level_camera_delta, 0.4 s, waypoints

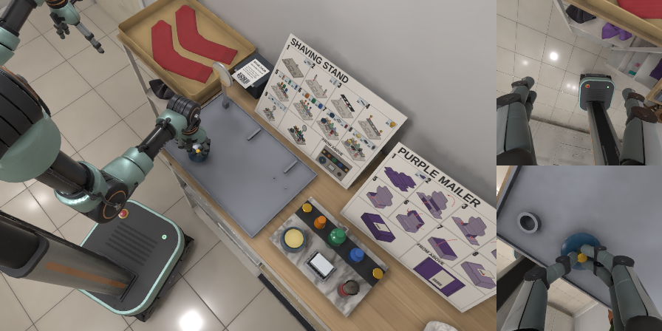R -175 996 508, 0 100 0, 100 0 -2, 3, tips 0 -9 145, 12 10 146, -12 10 146. L -543 832 824, 0 100 0, 88 0 -47, 126, tips 0 75 145, 12 -74 147, -12 -74 147. Base. Camera 1032, 0 91 41, 100 0 0

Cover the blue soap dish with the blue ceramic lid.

R514475487500502500497t500523487i500481491m500482492 L500500500500500500500 B500500500
